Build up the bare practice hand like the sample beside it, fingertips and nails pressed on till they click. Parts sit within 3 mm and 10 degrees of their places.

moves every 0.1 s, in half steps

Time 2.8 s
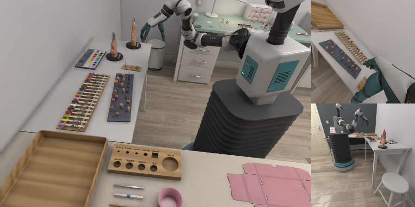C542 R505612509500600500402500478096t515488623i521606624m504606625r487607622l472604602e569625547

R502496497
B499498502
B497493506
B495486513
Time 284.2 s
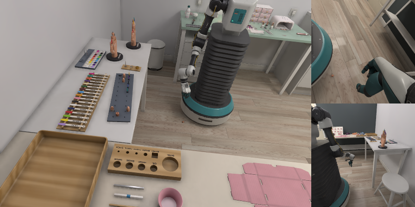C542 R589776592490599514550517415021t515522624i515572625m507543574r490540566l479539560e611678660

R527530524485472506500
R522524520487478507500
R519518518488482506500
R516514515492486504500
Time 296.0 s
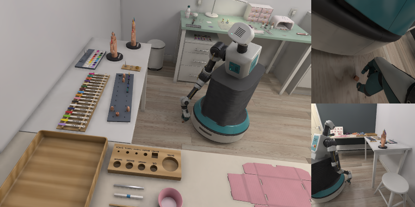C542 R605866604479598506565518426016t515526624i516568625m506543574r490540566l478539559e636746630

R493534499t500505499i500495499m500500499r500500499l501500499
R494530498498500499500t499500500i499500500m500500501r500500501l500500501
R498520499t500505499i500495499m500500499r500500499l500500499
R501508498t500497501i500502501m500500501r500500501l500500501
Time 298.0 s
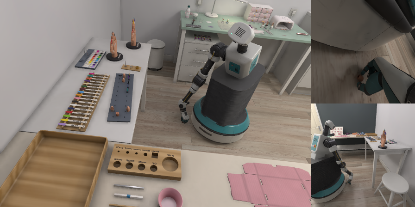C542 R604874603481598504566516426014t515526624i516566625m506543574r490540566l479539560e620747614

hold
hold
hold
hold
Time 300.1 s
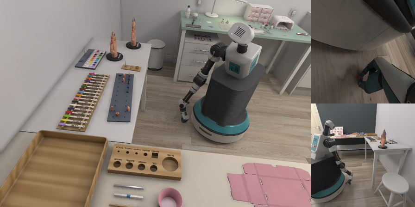C542 R604874604480598504566517426003t515533624i516558625m506544566r491540559l479540553e622747617

hold
hold
R500494500m500501498r500501498l500501498
R500490500
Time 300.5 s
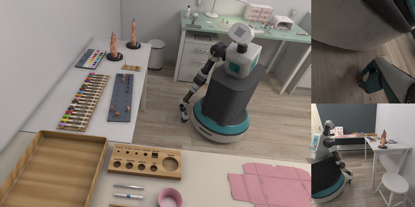C542 R603874604480598504566517426003t515534624i516558625m506544564r490541557l478541551e622747617

R502488501
R502484501r500502499
R500482500
R500480500
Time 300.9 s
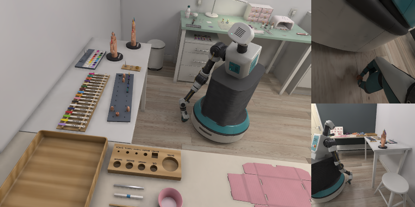C542 R603871604480598504566517426003t515534624i516558625m506545563r490543556l478542551e628747622

R501482498
R502484501
R500488500
hold
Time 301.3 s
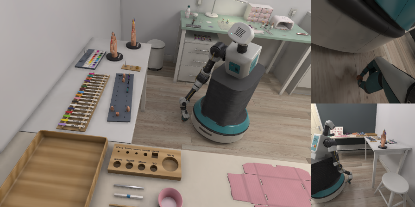C542 R603869604480598504566517426003t515534624i516558625m506545563r490543556l478542551e631747626

hold
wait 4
R496494495
R493490487
R484486478498502499500
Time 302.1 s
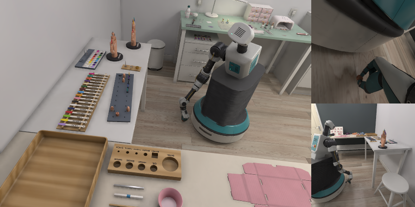C542 R603869603480598504566517426003t515534624i516558625m506545563r490543556l478542551e631747626

R479484471498504499500
R471480462498504499500
R466474453498504499500
R457466444498506499500
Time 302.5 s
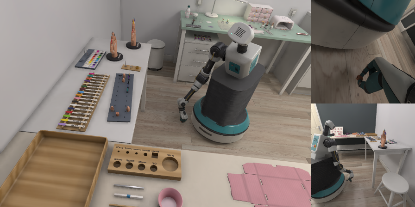C542 R598866597481598504564515425003t515534624i516558625m506545563r490543556l478542551e630747624

R454460439500508500500
R447452431501508498500
R441444426501510498500
R437440428500512500500
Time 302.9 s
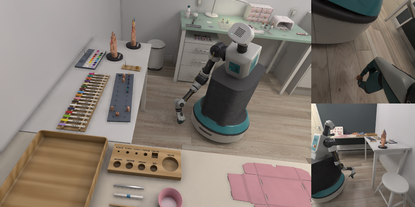C542 R587856582483598505559515421003t515534624i516558625m506545563r490543556l478542551e627748621

R437434428502512501500
R439430432503512502500
R439426435503514502500
R443424440503516502500
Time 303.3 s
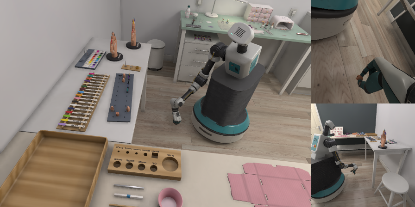C542 R574843568482598508552516416003t515534624i516558625m506545563r490543556l478542551e624748617

R441420442505518504500
R445416444505520504500
R445412447504520505500
R448412452502522507500
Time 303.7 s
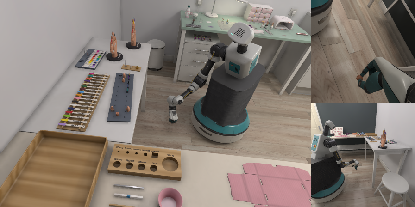C542 R563829558482597513541520411003t515534624i516558625m506545563r490543556l478542551e621748612

R450410456502524507500
R452406460502526507500
R455404463502526507500
R456400466501528508500
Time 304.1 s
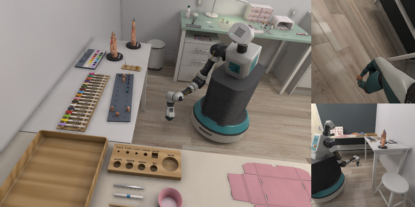C542 R552808549480596518522523405003t515534624i516558625m506545563r490543556l478542551e618747607

R459398468499530507500
R464398475498530509500
R467396477497532508500
R469396481495534509500
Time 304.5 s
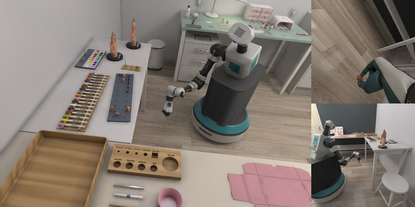C542 R544788543479595522500522402003t515534624i516558625m506545563r490543556l478542551e614746602

R471396485494536508500
R474392488491536508500
R479396491491536508500
R485414496492530507500
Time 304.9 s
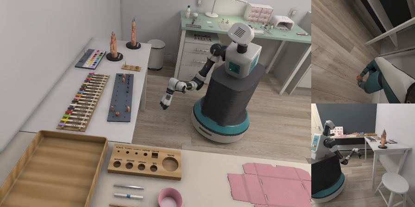C542 R538767540479595521474516405003t515534624i516558625m506545563r490543556l478542551e611744598

R491432498492524504500
R494444501492520504500
R494444501494520505500
R497446500492520504500
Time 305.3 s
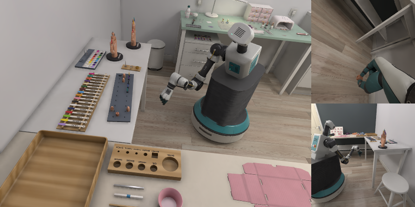C542 R537755540479596519458509410003t515534624i516558625m506545563r490543556l478542551e609743595

R496446502492520504500
R498446503491520505500
R498446503492522504500
R499446504490522503500
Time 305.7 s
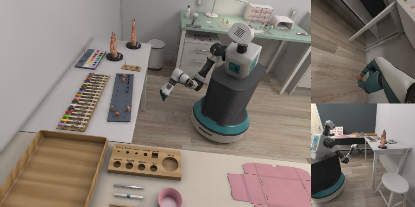C542 R536744541479597516445502416003t515534624i516558625m506545563r490543556l478542551e608742592

R501448506488520503500
R502448507488520503500
R501448508488520503500
R503438510485526503500
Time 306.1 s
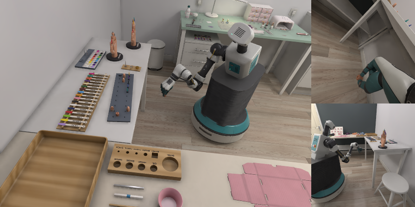C542 R536734542480597511434494425003t515534624i516558625m506545563r490543556l478542551e606741590

R505430514482530504500
R507432513482528504500
R507442513483524502500
R504454511486520502500
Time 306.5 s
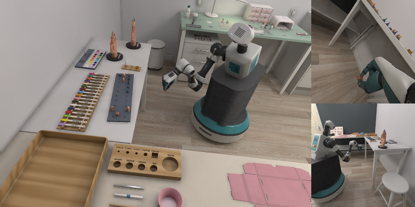C542 R536722544479598502421484441003t515534624i516558625m506545563r490543556l478542551e605740587

R505460509488516503500
R505472506490512503500
R504480505494508501500
hold
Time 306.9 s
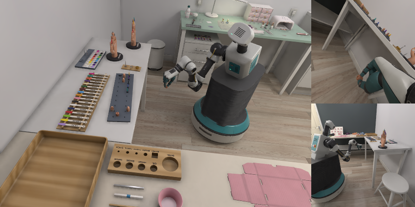C542 R537716545478597497416479450003t515534624i516558625m506545563r490543556l478542551e604739585

R502494501
R503496500
hold
hold
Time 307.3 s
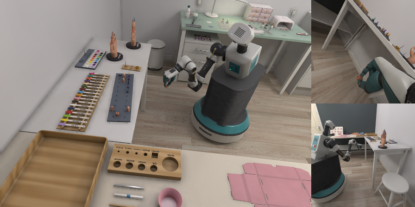C542 R537716545478597497416479450003t515534624i516558625m506545563r490543556l478542551e604738585

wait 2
R504498501
hold
R503496500
hold
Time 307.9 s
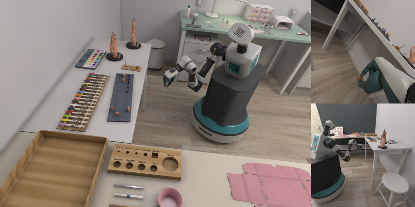C542 R537716546478597497416479450003t515534624i516558625m506545563r490543556l478542551e604739585

hold
R503492500
R503482500499500502500e503488502
R503470500e508472506
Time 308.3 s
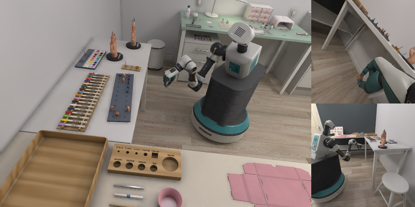C542 R537714545477597497416479450003t515534624i516558625m506545563r490543556l478542551e604738584

R503458500e511456511
R504452501499500502500e515446514
R503444500e514440511
R503438500e509436507
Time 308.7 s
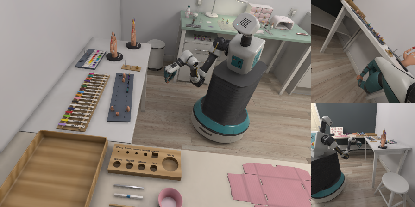C542 R537705545476597496416477451003t515534624i516558625m506545563r490543556l478542551e606727586

R503442500e508436506
R502450501e511442511
R500452500e513442513
R503454500e515444514
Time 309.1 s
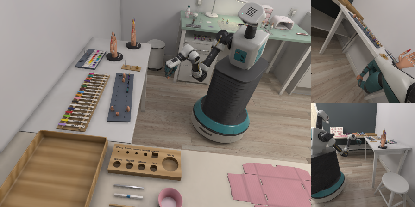C542 R537693546477597496416478450003t515534624i516558625m506545563r490543556l478542551e608715587

R503456500e516444512
R503454500e513444513
R502452501e511444511
R503454500e511446511
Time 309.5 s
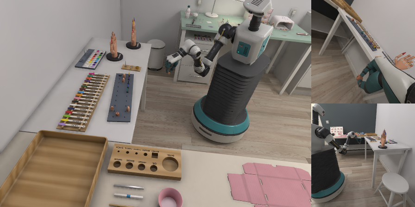C542 R537684546477597496416478450003t515534624i516558625m506545563r490543556l478542551e611703589

R503460500e513448513
R501456498e511446511
R502454501e510444510
R503454500e508444509
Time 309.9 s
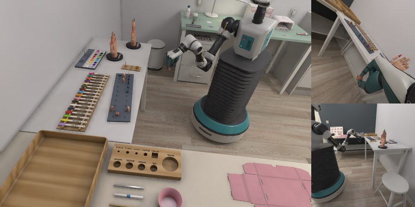C542 R537677545477597496416478450003t515534624i516558625m506545563r490543556l478542551e614692591

R503456500e508446509
R503456500e508446509
R503456500e507446508
R503456500e507446508
